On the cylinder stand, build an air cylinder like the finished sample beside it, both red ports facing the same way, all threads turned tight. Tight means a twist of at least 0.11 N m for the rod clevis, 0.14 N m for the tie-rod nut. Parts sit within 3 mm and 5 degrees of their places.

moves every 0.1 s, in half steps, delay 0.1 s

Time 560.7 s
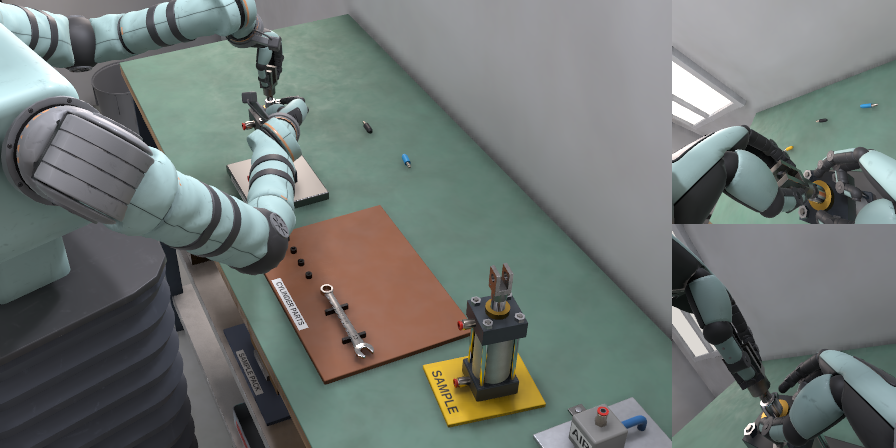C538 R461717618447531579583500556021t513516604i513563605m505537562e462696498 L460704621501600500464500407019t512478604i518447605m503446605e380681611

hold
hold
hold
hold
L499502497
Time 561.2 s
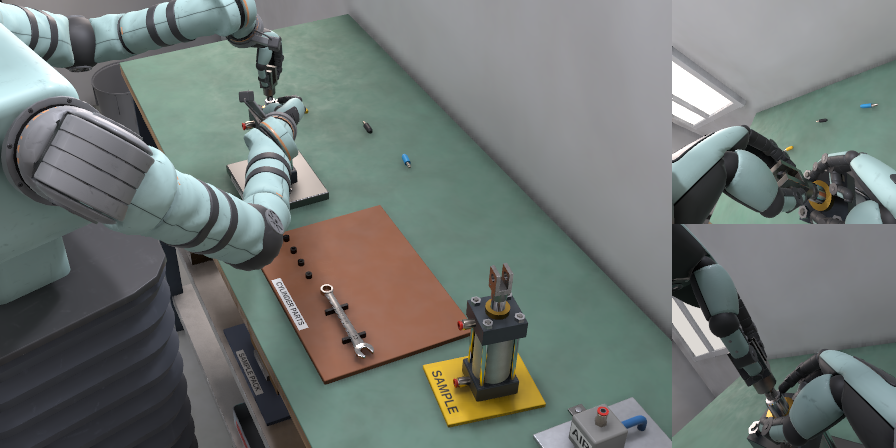C538 R460717620447531579583500556021t513516604i513563605m505537562e461696499 L460704621501600500464500407019t512478604i518447605m503446605e380681611

L499508497
L499506497
L499502497
L498500496
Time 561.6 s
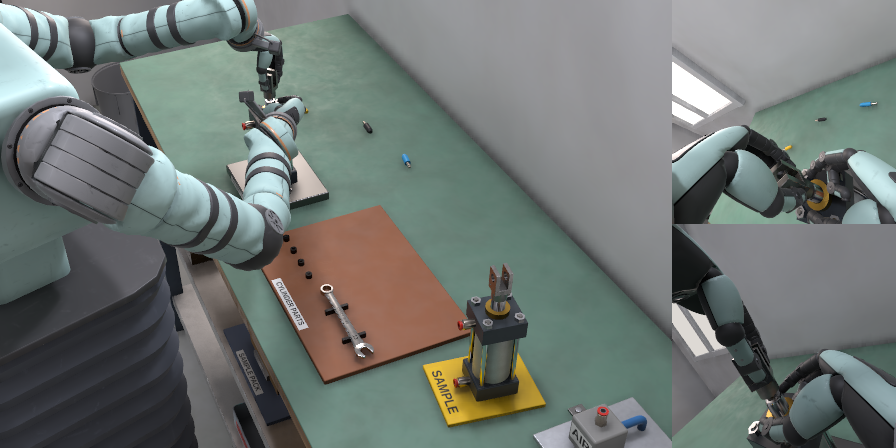C538 R460717620447531579583500556021t513516604i513563605m505537562e461696499 L460706621501600500464500407019t512478604i518447605m503446605e380681611

hold
hold
hold
Rt500505500i500496500
hold
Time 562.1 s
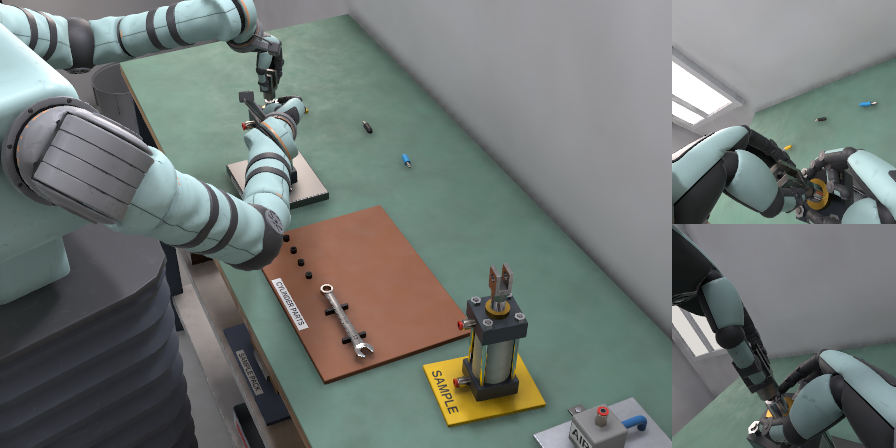C538 R460717620447531579583500556021t513516604i513562605m505537562e461696499 L460706621501600500464500407019t512478604i518447605m503446605e379681611

Rt500505500i500496500
Rt500504500i500496500
Rt500504500i500496500
Rt500504500i500496500
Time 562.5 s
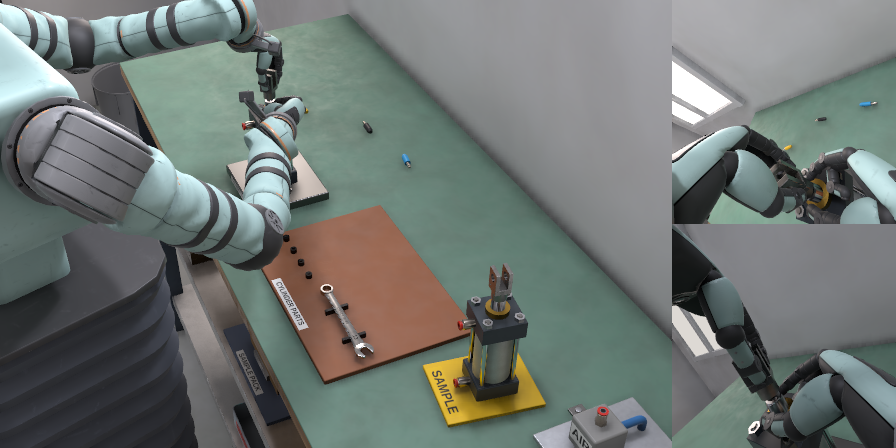C538 R460717620447531579583500556013t513522604i513558605m505537562e461696499 L460706621501600500464500407019t512478604i518447605m503446605e379681611

Rt500504500i500496500 Lt503483495
Rt500504500i500496500
Rt500501500i500499500
Rt500507498i501493498m500500499
Rt501514495i502486495m500500497
Rt502518493i503482493
Rm500500497
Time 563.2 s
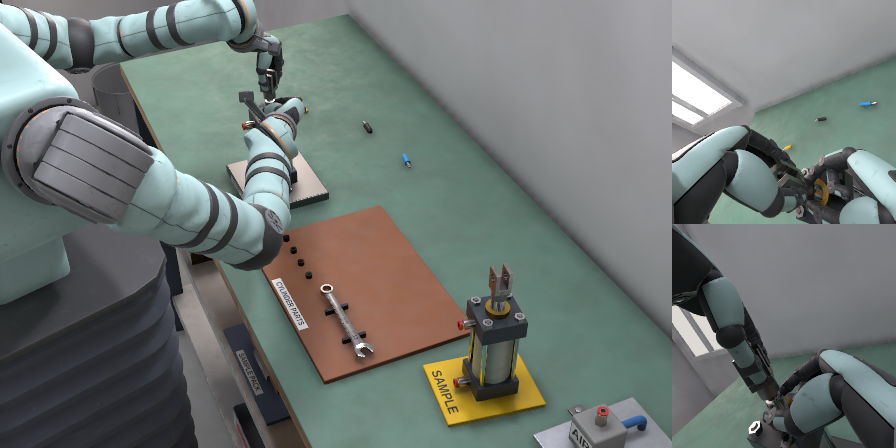C538 R459717620447531579583500556006t513527604i513554605m505537561e461696499 L460706621501600500464500407019t513478604i518447605m503446605e379681611

Rt502517494i503482494m500500497
hold
Rm500500497
hold
hold
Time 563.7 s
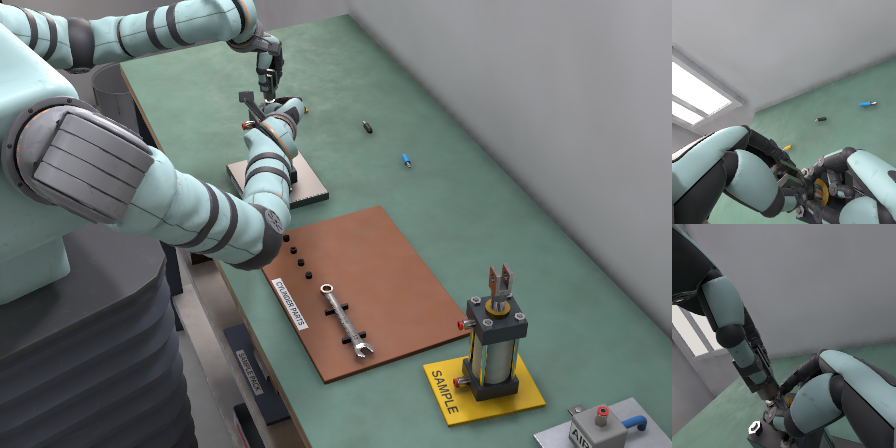C538 R459717620447531579583500556006t513527604i514553605m505537557e460696499 L460706621501600500464500407019t513478605i518447605m503446605e379681611

Rm500500498
hold
R500494496
Rm500501498
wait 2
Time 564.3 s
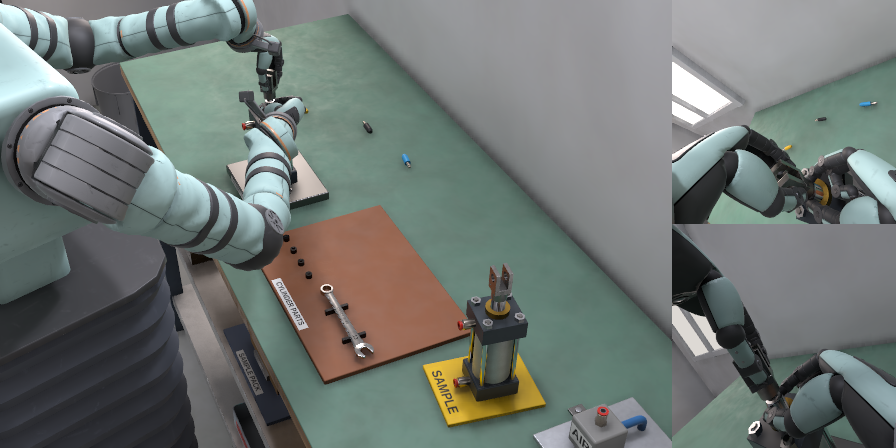C538 R460717620447531579583500556006t513527604i514553605m505537554e461696499 L460706621501600500464500407019t513478605i518447605m503446605e379681611

L500498496500544500500
L499498495500588500500
L496498495501604498500
L496498495501606498500
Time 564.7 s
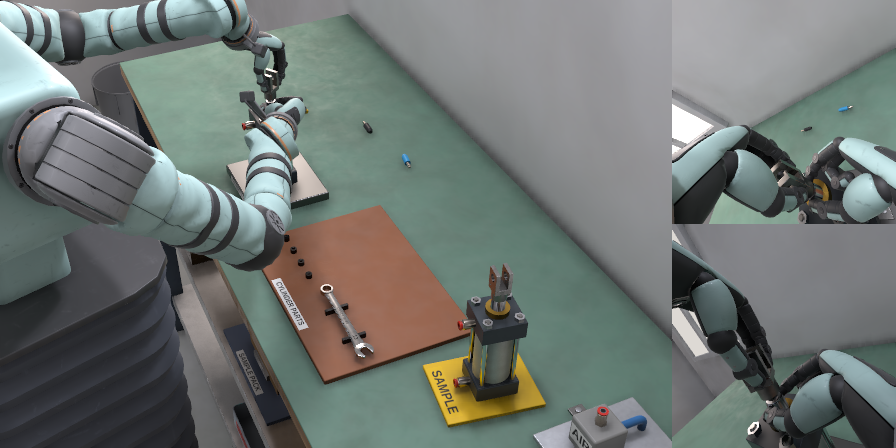C538 R460717620447531579583500556006t513527604i514553605m505538553e461696499 L460706620500600499443500418019t514478605i518447605m503446605e373679616

L496498495501606498500
L497498494500604500500t500483495m500504499
L499498495500604500500
L498498496499604497500e526492499
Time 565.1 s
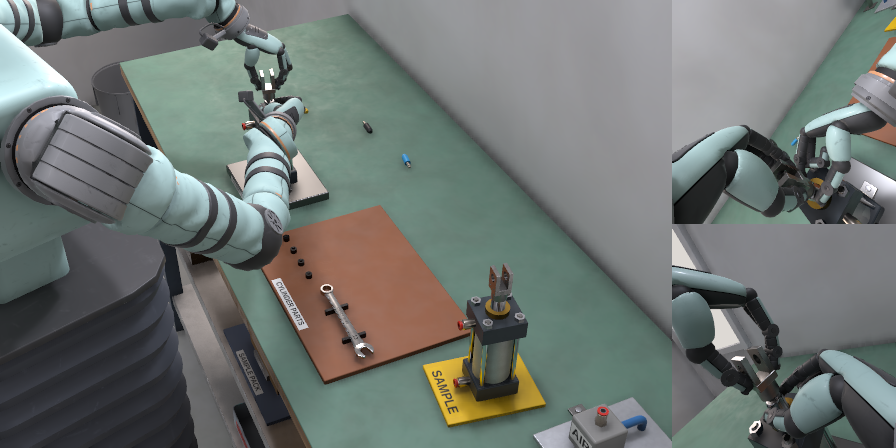C538 R459717620447531579583500556007t513526604i514553605m505538553e461696499 L459706620500600500401500484019t514478605i518447605m503446605e364673621

L497498498499604497500
L497498498500606500500
L497498498500606500500
L497498498501604498500
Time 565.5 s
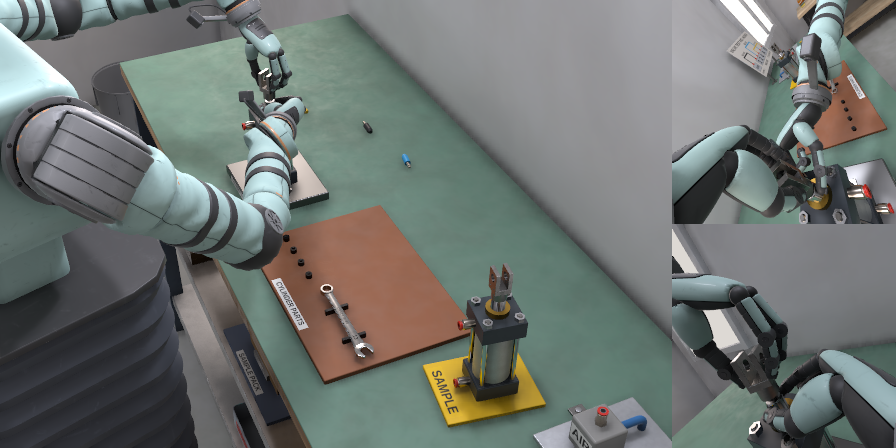C538 R459717620447531579583500556007t513526604i514553605m505538553e461696499 L459707620501600500426501567019t513478604i518447605m503446605e373670620

L497498498503604499500
L497498498502598501500
L498496496502560501500
L498496496
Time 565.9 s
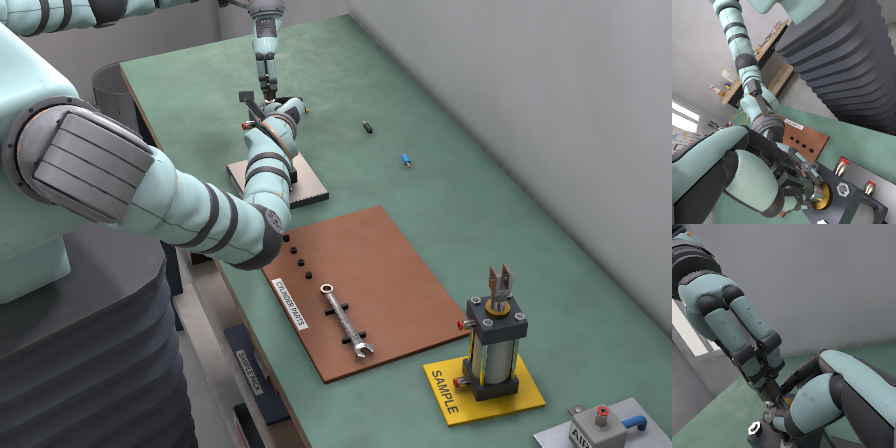C538 R460717620447531579583500556007t513526604i514553605m505538553e461696499 L459707620502600498495502600019t513478604i518447605m503446605e395661613

hold
hold
Rt503518493 Lt500492498i500506498m500503499
Lt499500500i500501500m500501500
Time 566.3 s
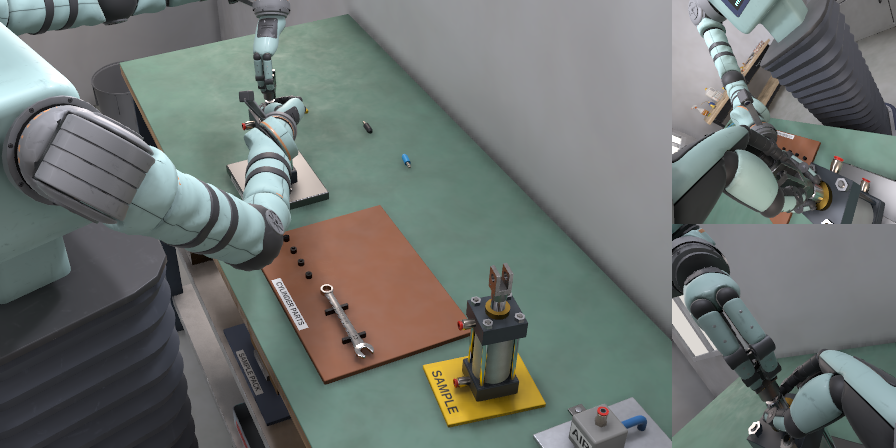C538 R459717620447531579583500556007t513527604i514553605m505538553e460696499 L458707620501600499503501600019t513478604i518447605m503446605e397660612

Lt500501500i500499500m500499500
Lt500502500i500499500m500498500
Lt500502500i500498500m500497500
Lt500503500i500498500m500497500
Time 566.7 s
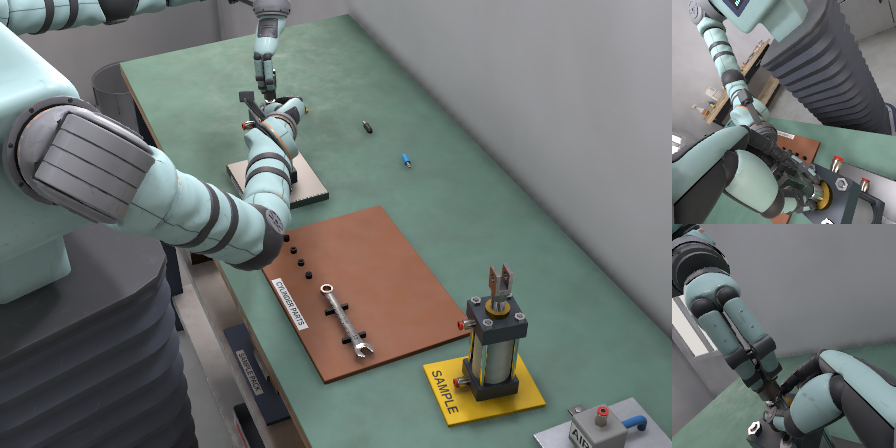C538 R460717620447531579583500556006t513527604i514553605m505538553e461696499 L459707620501600499503501600022t513479605i518445606m503444605e397660612

Lt500507500i500490499m500492500
Li500490499m500492500
Li500493500
hold
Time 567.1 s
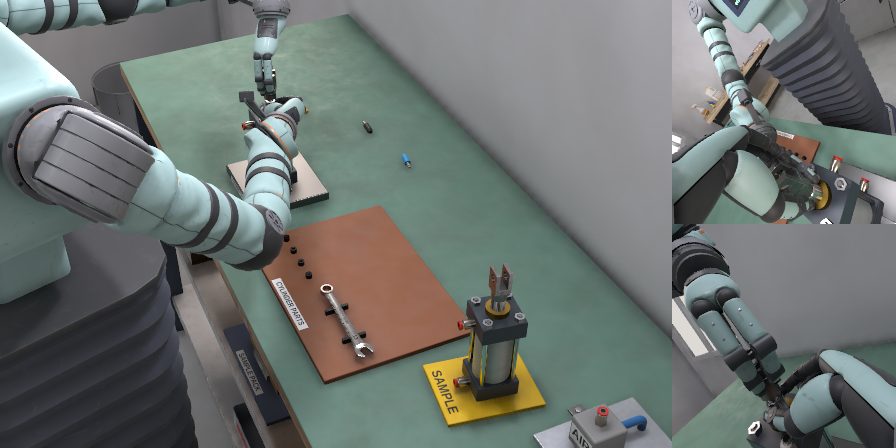C538 R460717620447531579583500556006t513527604i514553605m505538553e461696499 L458707621501600499503501600037t512486605i518435605m503436605e397660612

hold
hold
L499496495500478500500
L500498493500436500500
L499498495500408500500
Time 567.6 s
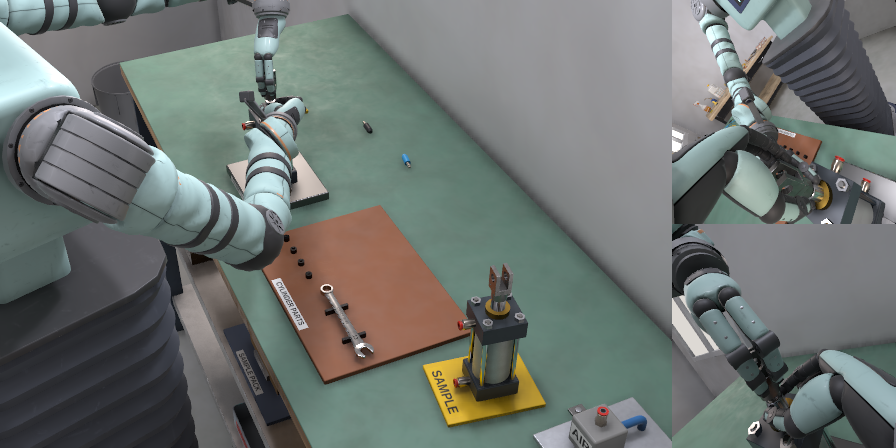C538 R460717620447531579583500556006t513527604i514553605m505538553e461696499 L459707620501600499496501600040t512487605i518434606m503434605e395661613

L498496496498398499500
L499496497498396499500
L502496497498398499500e423528513
L503496495498398499500
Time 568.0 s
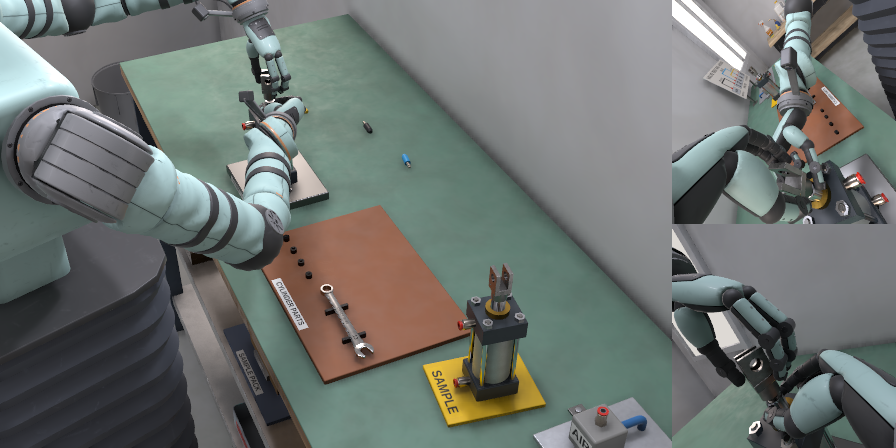C538 R459717620447531579583500556006t513527604i514553605m505538553e461696499 L459707620500600500437500577040t512487605i518434606m503434605e374669620

L503496495498398499500
Rt504517494 L502496497498400499500e472508500
L502498497500400500500
L501498498500398500500
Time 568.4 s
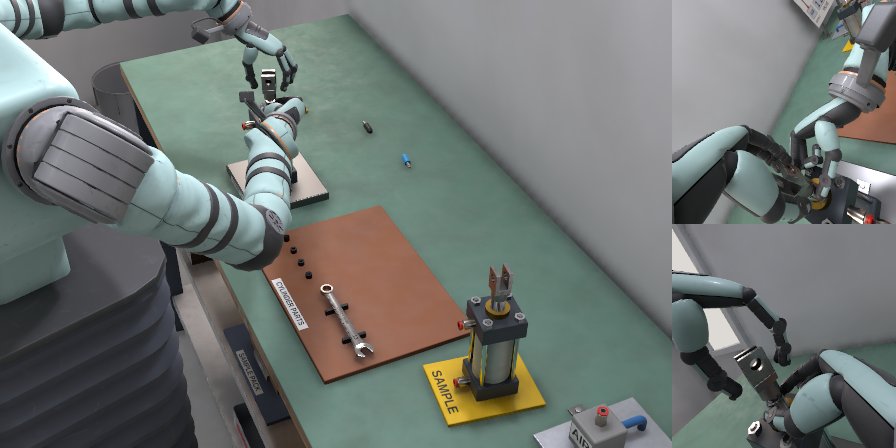C538 R460717620447531579583500556006t513527604i514553605m505538553e461696499 L459707620500600500401500510040t512487605i518434606m503434605e364671622

L501496498500396500500
L501496498500396500500
L502496501500398500500
L500496500501398503500
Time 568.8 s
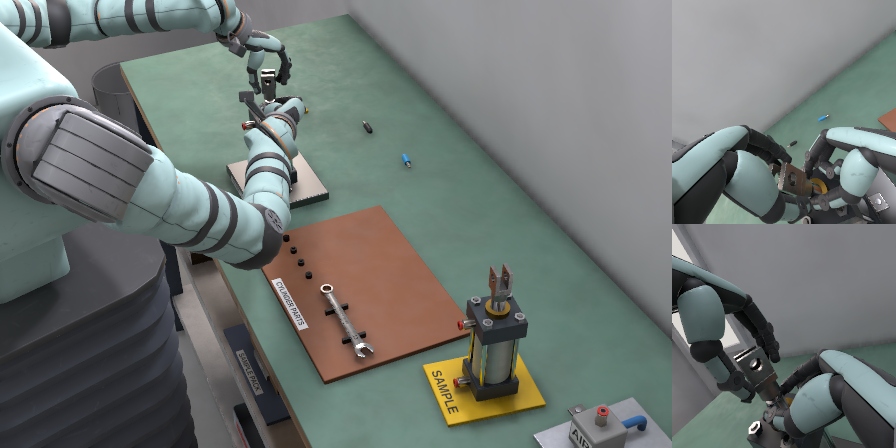C538 R460717620447531579583500556006t514527604i514553605m505538553e461696499 L460707620501600499429500429040t512487605i518434606m503434605e370675619

L498496499501398503500
L499496497501422503500
L499496497502464504500
L498498496
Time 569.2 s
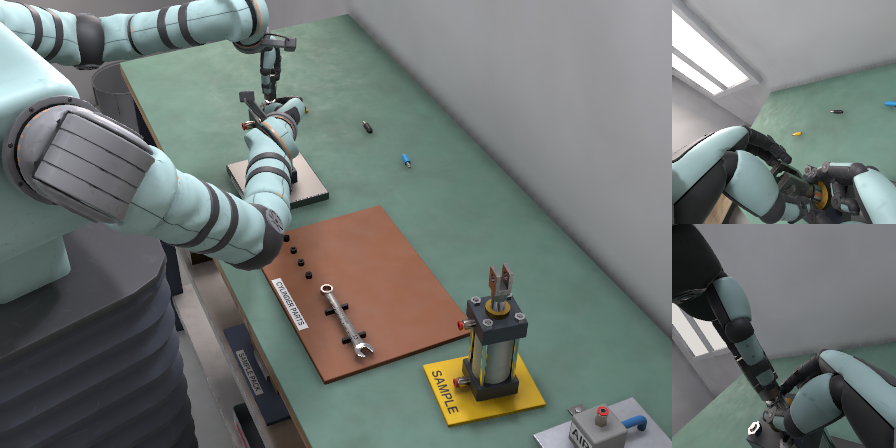C538 R460717620447531579583500556006t514527604i514553605m505538553e461696499 L460707621502600499492499400040t512487605i518434606m503434605e385680609

hold
L498496496500500500500
L498496496
hold
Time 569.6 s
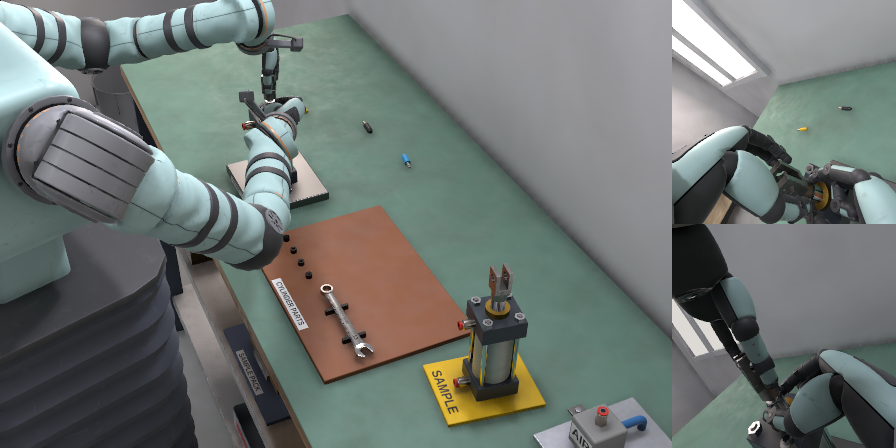C538 R460717620447531579583500556006t514527604i514553605m505538553e461696499 L460707621501600500496500400040t512487605i518434606m503434605e386680608

Lt500494500i500506500m500505500
hold
Li500506500m500505500
Lt500495500i500506500m500505500
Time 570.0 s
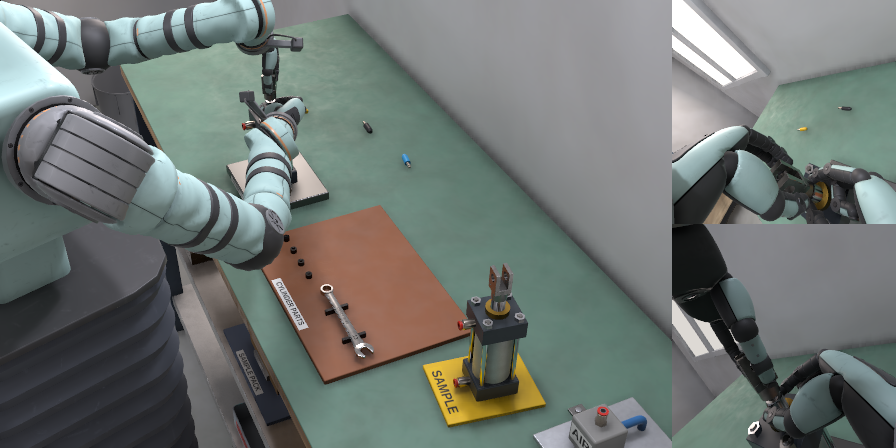C538 R460717620447531579583500556006t514527604i514553605m505538553e461696499 L460707621501600500496500400033t513483605i518438606m503438605e386680608

Lt500496500i500506500m500505500
Lt500496500i500507500m500506500
Lt500501500i500507500m500506500
Li500502500m500506500
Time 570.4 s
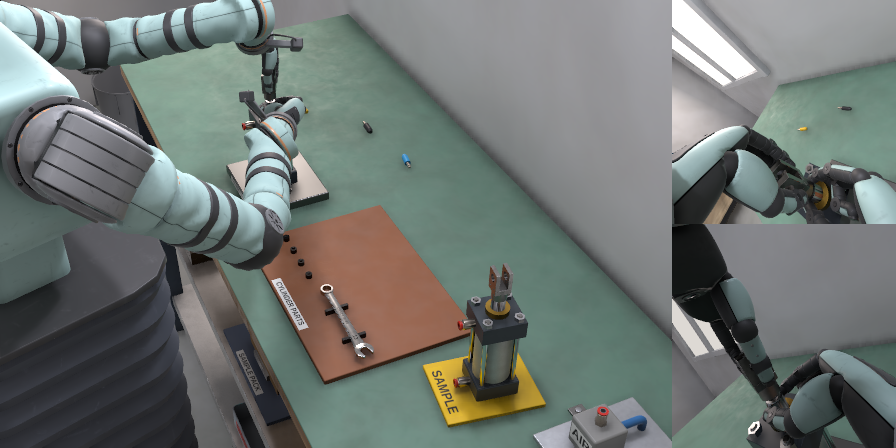C538 R460717620447531579583500556006t514527604i514553605m505538553e461696499 L460707621501600499496500400022t513480605i518445606m503445606e386680608

Lm500503500
Lt501491498i499506498m500501499
Lt501484496i499510497m501502498
Lt502480495i499513496m501504498
L499496497500522500500
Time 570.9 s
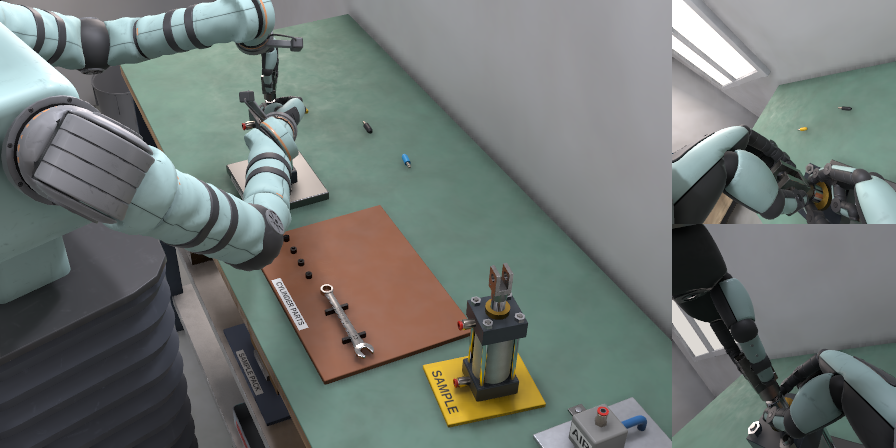C538 R460717620447531579583500556006t514527604i514553605m505538553e461696499 L460707621501600500496500400020t513480604i518447606m503447605e386680608

L499496495500564500500m500505498
L497496494501594498500t501483495
L496496495501602498500
L496496495500602500500
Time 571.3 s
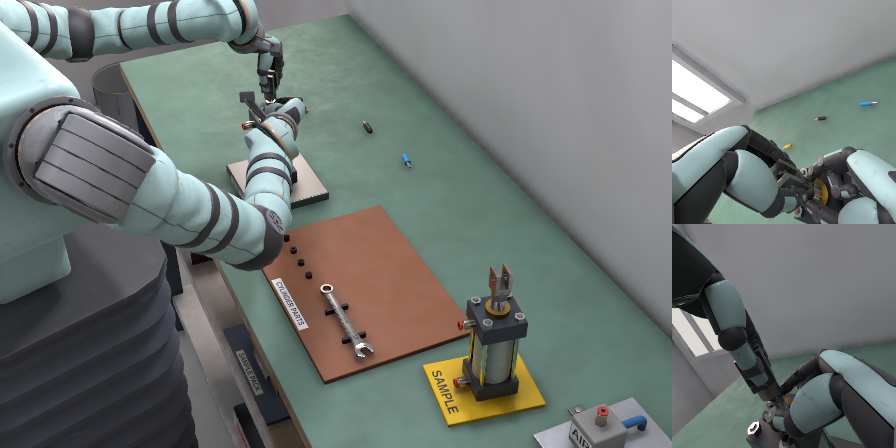C538 R460717620447531579583500556006t514527604i514553605m505538553e461696499 L460707621501600499465500406019t513478604i518447606m504447605e377677615

L499496495500604500500
L499496495501604498500
L499496495501602498500
L496496495499602497500
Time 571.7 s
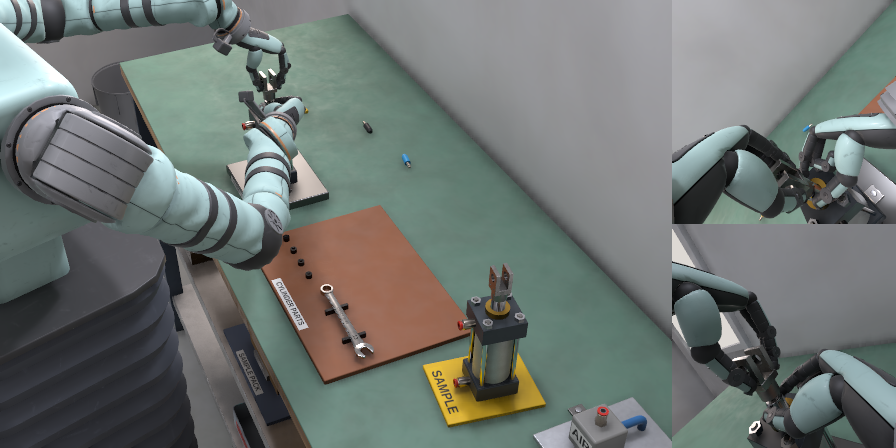C538 R459717620447531579583500556007t514526604i514553605m505538553e461696499 L460707620500600500409500459019t513478604i518447606m503447605e365672621

L495496497499602497500
L497496498501602498500e543498493
L498496496500604500500
L498496496500602500500
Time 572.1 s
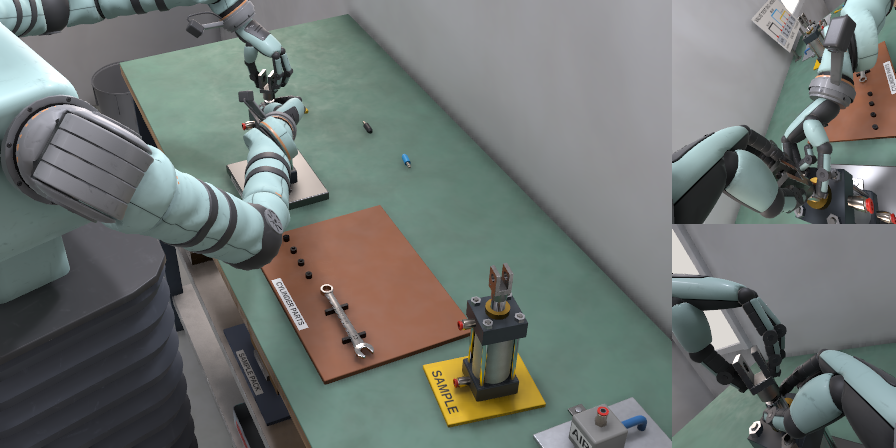C538 R459717620447531579583500556007t514526604i514553605m505538553e460696499 L459707620501600500410501544019t513478604i518447606m503446605e367669622

L498496496500602500500
L497496498503602499500
L497496498503602499500
L497496498502578501500
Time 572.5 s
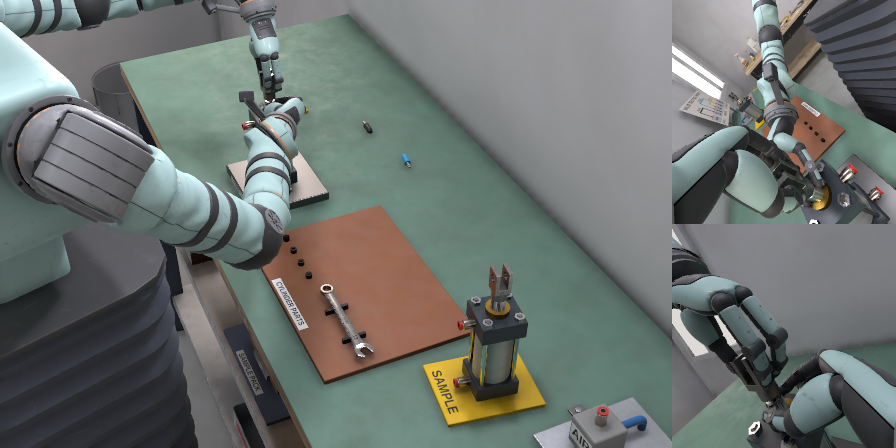C538 R460717620447531579583500556007t514526604i514553605m505538553e460696499 L459707620501600499469501595019t513478604i518447606m503446605e386664617

L498496496502536501500
hold
hold
hold
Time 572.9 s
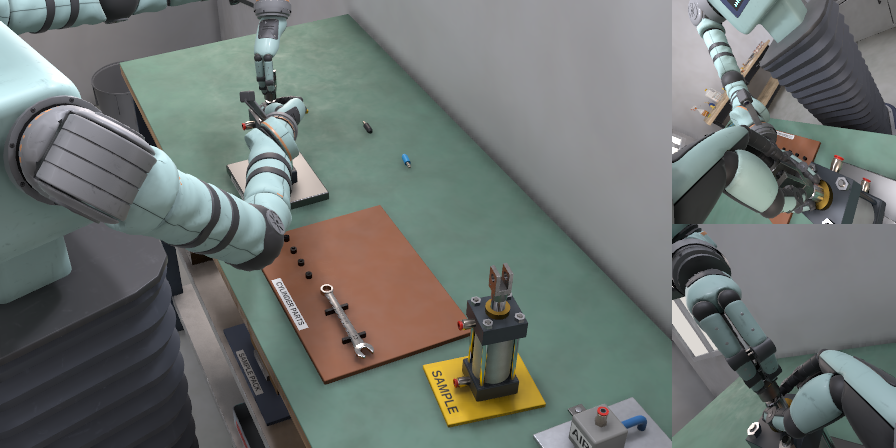C538 R460717620447531579583500556007t514526604i514553605m505538553e460696499 L459707620501600499504501600019t513478604i518447606m503446605e397659612

Lt500492498i500507498m500503499
Lt500501500i500501500m500501500
Li500499500m500499500
Lt500501500i500498500m500498500
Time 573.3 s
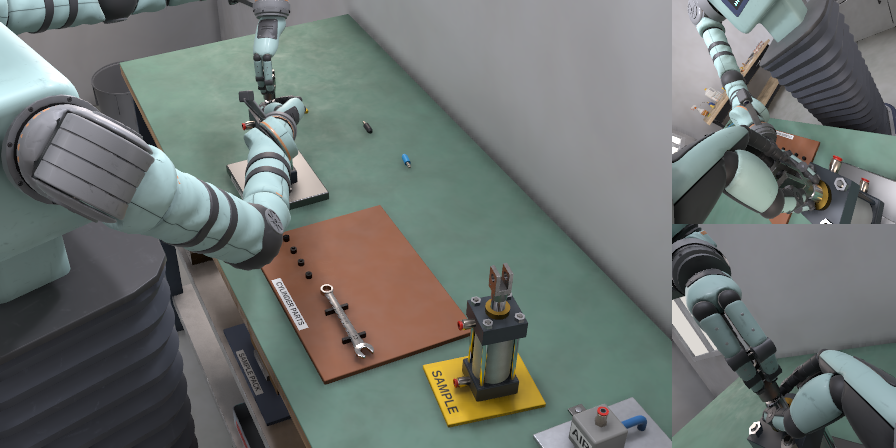C538 R460717620447531579583500556007t514526604i514553605m505538553e460696499 L458707620501600499504501600020t513479604i518446606m503446606e397659612

L498496496t500502500i500498500m500498500
Lt500503500i500498500m500497500
Lt500508500i500489499m500492500
Li500489498m500491499
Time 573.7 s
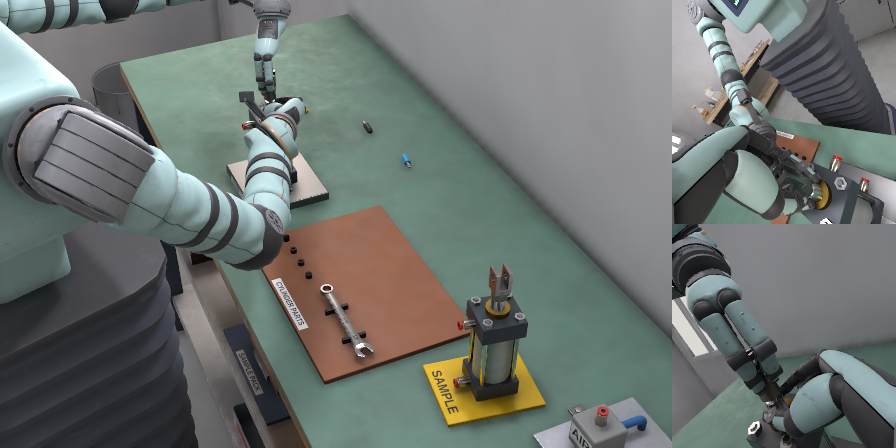C538 R460717620447531579583500556007t514526604i514553605m505538553e460696499 L459707620501600499504501600025t512481604i518443607m503443606e397659612

Lt500505500i500492499
Li500498500
Lm500499500
Li500501500
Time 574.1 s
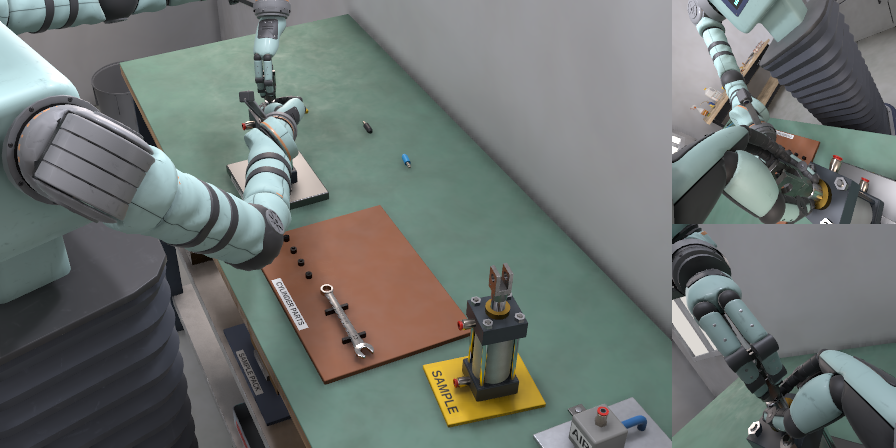C538 R460717620447531579583500556007t514526604i514553605m505538553e461696499 L459707620501600499504501600040t512487604i518433605m503435605e397659612

L499496495500478500500
L499496495500436500500
L499496495500406500500
L498496496498398499500
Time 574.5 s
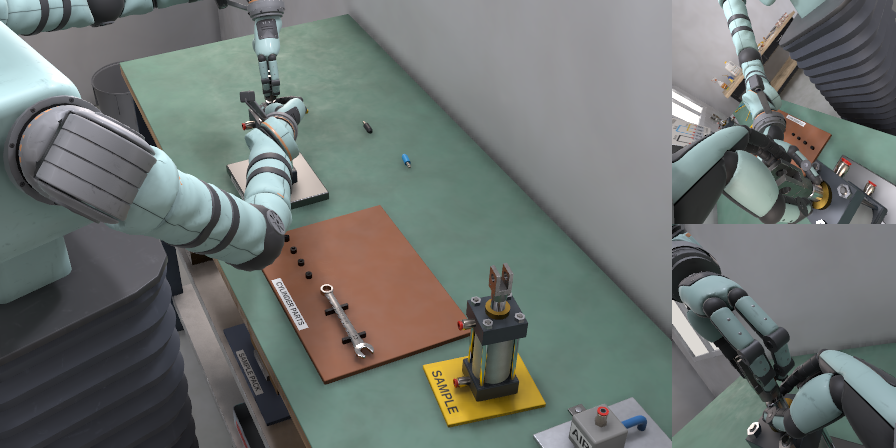C538 R460717620447531579583500556007t514526604i514553605m505538553e461696499 L459707620500600500472500596041t512488604i518434605m503434605e390662616

L498496496498398499500
L500496496498398499500
L503496495498398499500
L505496496498398499500e454506508
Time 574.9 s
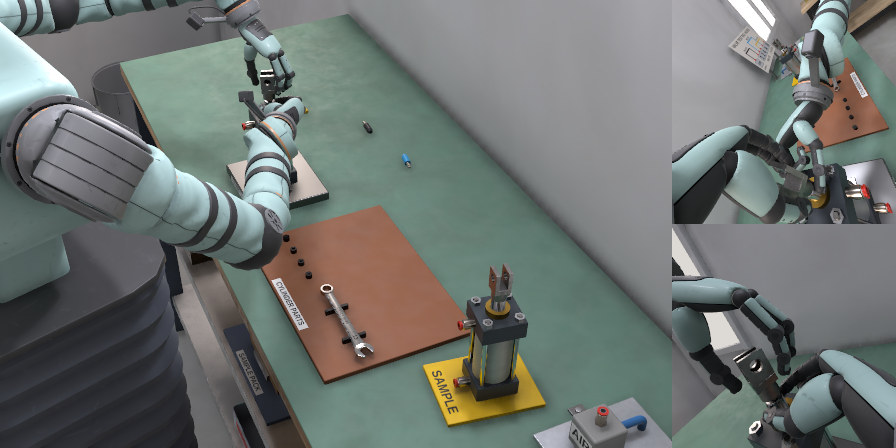C538 R459717620447531579583500556007t514526604i514553605m505538553e461696499 L459707620500600500412500548041t512488604i518434605m503434605e370668622

L503496495498398499500
L502496497498398499500
L501496498500400500500
L503496499500398500500e538520483
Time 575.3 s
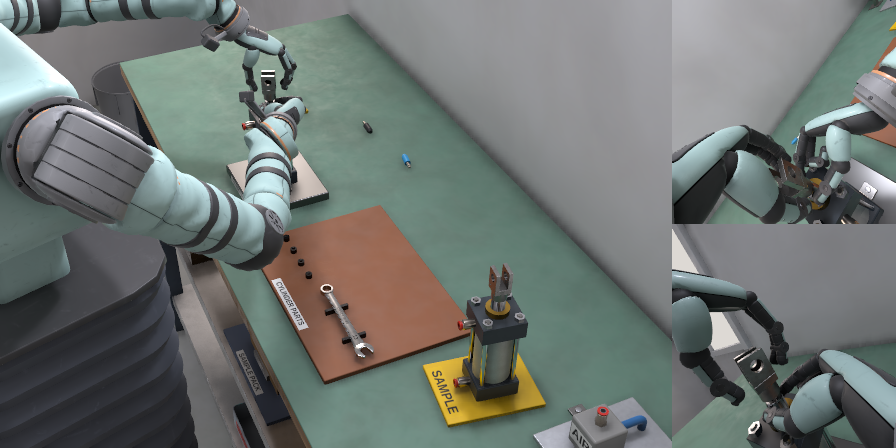C538 R460717620447531579583500556007t514526604i514553605m505538553e461696499 L460707620500600499404500472041t512488604i518434605m503434605e363669623

L502496501500396500500
L500496500500396500500
L501496498501398503500
L499496497501398503500
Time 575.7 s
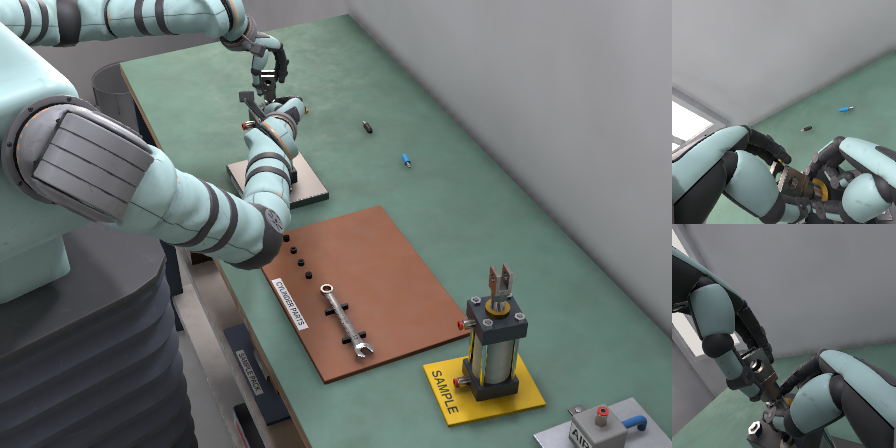C538 R460717620447531579583500556007t514526604i514553605m505538553e461696499 L460707621502600498444500417041t512488604i518434605m503434605e373673618

L499496497502422501500
L499496497502464504500
hold
hold
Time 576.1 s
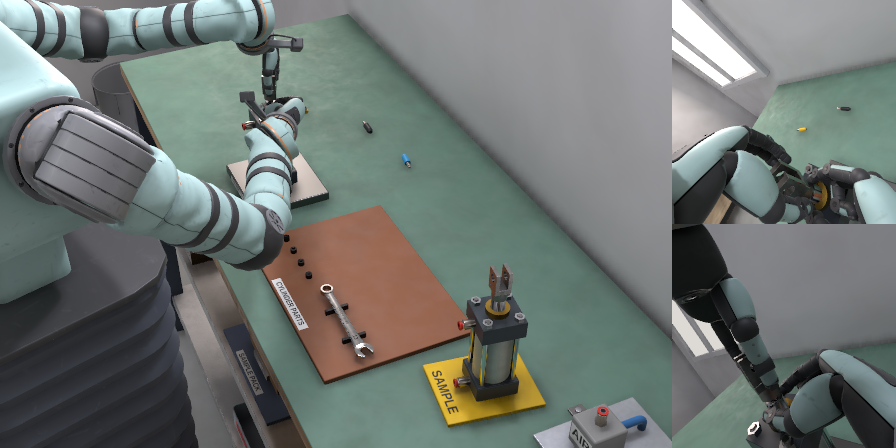C538 R460717620447531579583500556007t514526604i514553605m505538553e460696499 L460707621501600499496499400041t512488604i518434605m503434605e386676611

L497496498500500500500
Rt505517494i502483493
Lt500495500i500505500m500505500
hold
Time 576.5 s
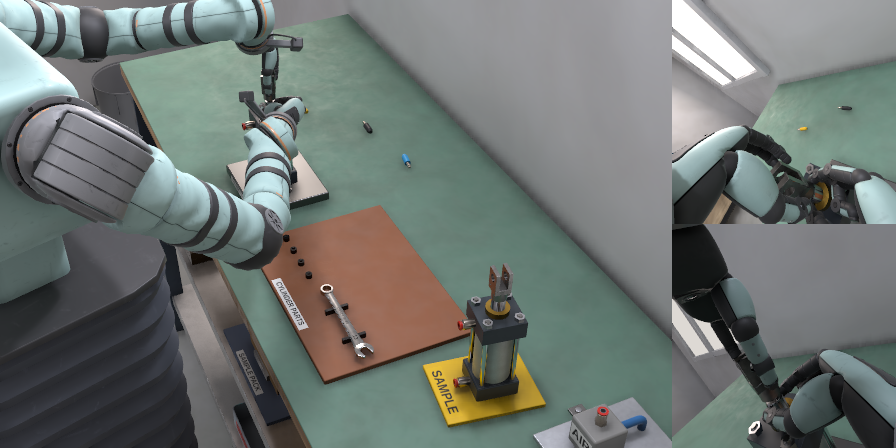C538 R460717620447531579583500556007t514526604i513553605m505538553e461696499 L460707621501600499496499400041t512487604i518434605m503434605e386676611

Lt500495500i500505500
Lt500496500i500505500m500505500
R498496496 Lt500496500i500505500
Lt500496500i500505500m500505500
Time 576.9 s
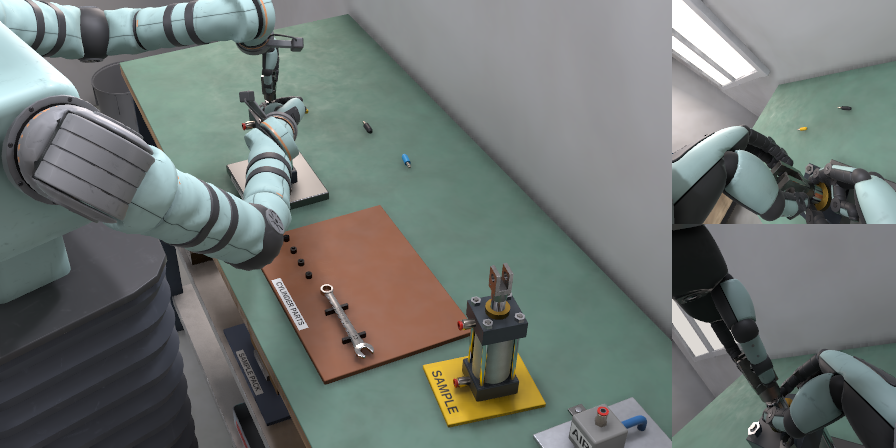C538 R460717620447531579583500556007t514526604i513553605m505538553e461696499 L460707621501600499496499400029t513482604i518441605m503441605e386676611

Lt500496500i500505500m500505500
Lt500501500i500505500m500505500
Lt500501500i500505500m500505500
Li500501500m500505500
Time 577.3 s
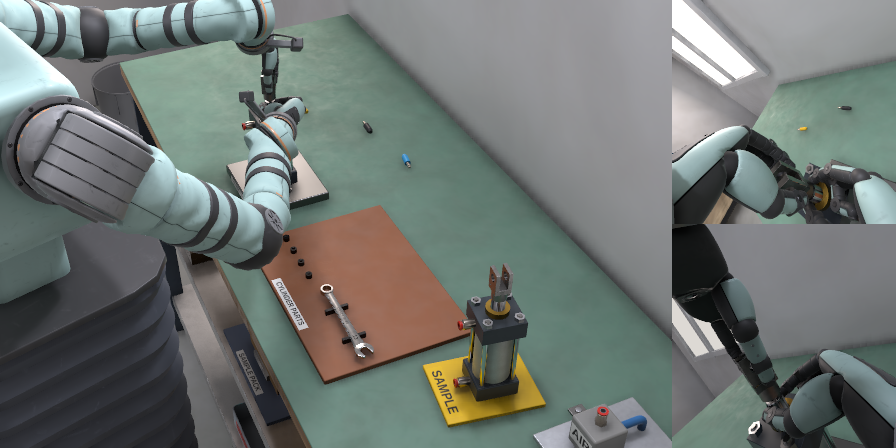C538 R460717620447531579583500556007t514526604i513553605m505538553e460696499 L460707621501600499496499400022t512481605i518446606m503446605e386676611

Lt501494499i500502499m500500499
Lt501487497i500506498m500501499
Lt502481495i499510497m500503498
Lm500505498
Rt503517494 L499496495500524500500i499511496
L499496495501564498500
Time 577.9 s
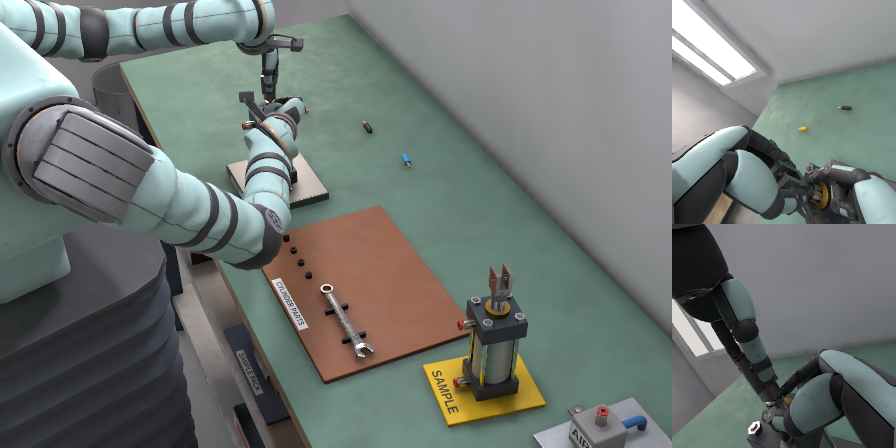C538 R460717620447531579583500556007t514526604i513553605m505538553e460696499 L460707621501600499496499400019t513479604i517447605m503447605e386676611

L499498495501592498500
L497498494500602500500t500483495
L497496494500604500500
L497498494501604498500
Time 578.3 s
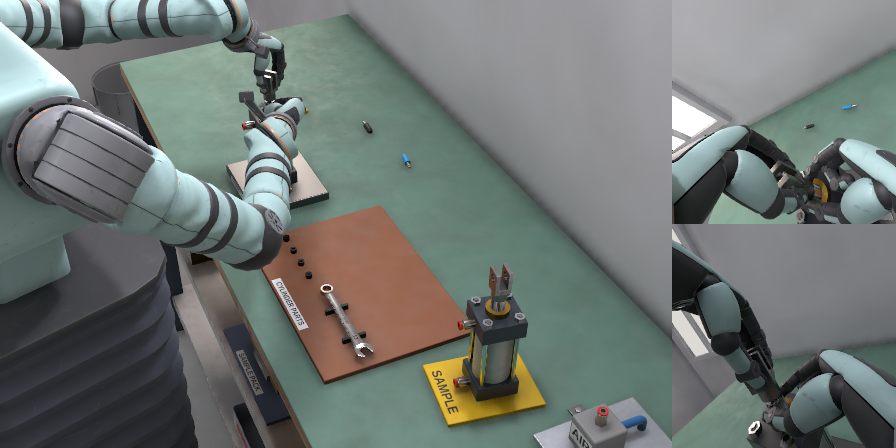C538 R460717620447531579583500556007t514526604i513553605m505538553e460696499 L460707620500600499447500415019t513479604i517447605m503448605e373673618

L499498495499602497500
L498498496499602497500
L495496497501602498500
L495496497500602500500
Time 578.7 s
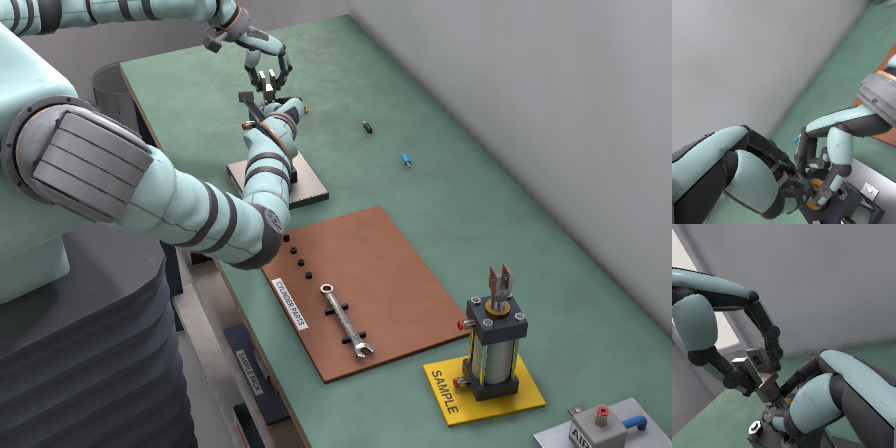C538 R459717620447531579583500556007t514526604i513552605m505538553e460696499 L460707620500600500401500487019t513478604i517447605m503447605e363669623

L497498498500602500500
L498496499499602497500
L498496496501604498500t500485496i500513496m501506498
L498496496500602500500
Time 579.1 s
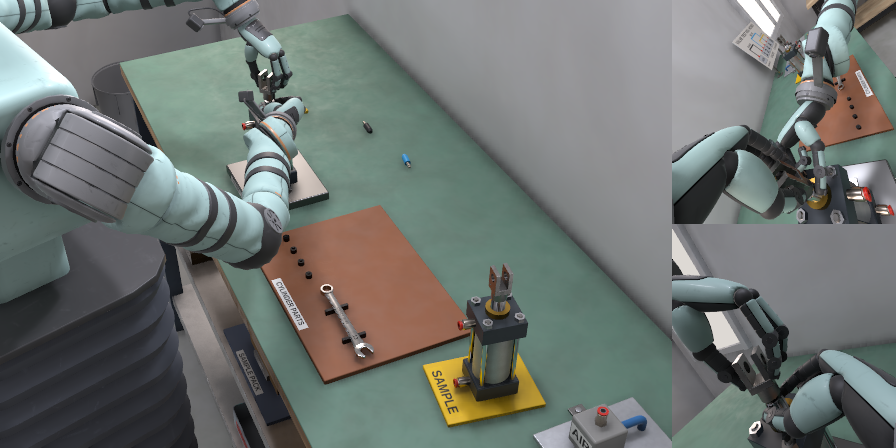C538 R459717620447531579583500556007t514526604i513553605m505538553e460696499 L459707620500600500415500553019t513478604i517447605m503447605e371667622

L497496498500602500500
L497496498502604501500
L497496498502580501500
L498496496502538501500
